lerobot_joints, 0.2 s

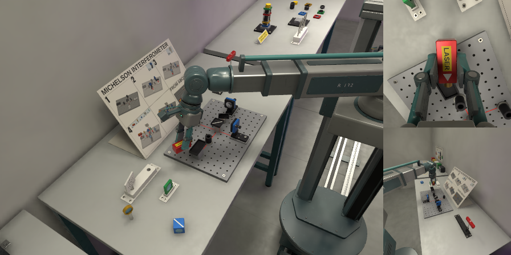R joints 56 93 75 75 10 -79 -31, 453 -533 113, 28 -12 -95, -43 -90 -1, 25. Torso joints 685. Base. Camera 988 -131 800, -61 -41 -68, -51 86 -6
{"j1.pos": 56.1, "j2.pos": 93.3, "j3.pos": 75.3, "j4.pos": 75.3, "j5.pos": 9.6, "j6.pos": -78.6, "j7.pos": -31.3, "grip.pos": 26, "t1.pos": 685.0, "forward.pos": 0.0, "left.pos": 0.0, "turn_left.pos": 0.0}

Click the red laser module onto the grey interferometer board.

{"j1.pos": 59.7, "j2.pos": 93.4, "j3.pos": 62.2, "j4.pos": 62.2, "j5.pos": 14.1, "j6.pos": -84.1, "j7.pos": -56.2, "grip.pos": 0, "t1.pos": 684.9, "forward.pos": 0.0, "left.pos": 0.0, "turn_left.pos": 0.0}
